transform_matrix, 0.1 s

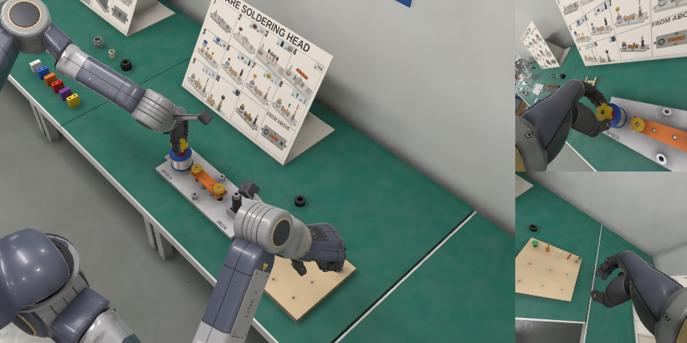R 481 -393 191, 0 1 -100, 97 -25 0, 29, tips 15 24 125, 24 69 125, 6 69 125, -10 40 66, -21 39 59. L 548 105 88, -1 0 -100, -73 -68 1, 29, tips 15 -24 124, 24 -69 126, 6 -69 125, -10 -43 56, -22 -42 51. Base. Camera 10 -757 1097, 45 49 -74, 73 -68 0
right matrix: 0.251 0.968 -0.001 0.481 0.968 -0.251 0.006 -0.393 0.006 -0.002 -1.000 0.191; gripper: 0.029; thumb: 0.015 0.024 0.125; index: 0.024 0.069 0.125; middle: 0.006 0.069 0.125; ring: -0.010 0.040 0.066; little: -0.021 0.039 0.059
left matrix: 0.684 -0.729 -0.009 0.548 -0.729 -0.684 0.001 0.105 -0.007 0.006 -1.000 0.088; gripper: 0.029; thumb: 0.015 -0.024 0.124; index: 0.024 -0.069 0.126; middle: 0.006 -0.069 0.125; ring: -0.010 -0.043 0.056; little: -0.022 -0.042 0.051
base: 0.000 0.000 0.000

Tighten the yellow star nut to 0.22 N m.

right matrix: 0.251 0.968 -0.001 0.481 0.968 -0.251 0.005 -0.393 0.005 -0.002 -1.000 0.191; gripper: 0.030; ring: -0.010 0.041 0.065
left matrix: 0.283 -0.959 -0.009 0.548 -0.959 -0.283 -0.001 0.103 -0.001 0.009 -1.000 0.088; gripper: 0.015; thumb: 0.017 -0.040 0.120; index: 0.023 -0.058 0.123; middle: 0.006 -0.061 0.123; ring: -0.010 -0.042 0.056; little: -0.021 -0.041 0.051
